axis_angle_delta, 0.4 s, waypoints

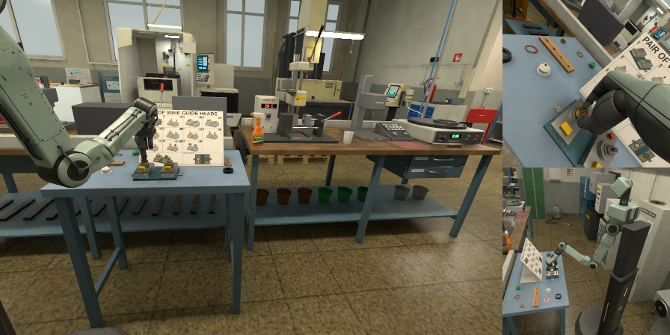R 432 366 950, 0 0 -100, 14 99 0, 10, tips 19 36 148, 21 75 150, 8 54 76, -14 52 67. Base. Camera 221 -727 1320, 56 74 -37, 81 -58 5

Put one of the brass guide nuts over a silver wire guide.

position: 0.0 0.0 -0.1; rotation: -0.68 -0.67 -0.30 0.1; gripper: 1.5; thumb: 0.0 -0.5 0.0; index: -0.1 0.5 0.0; middle: 0.0 -0.1 0.1; ring: 0.0 0.0 0.0
base: 0.0 0.0 0.0
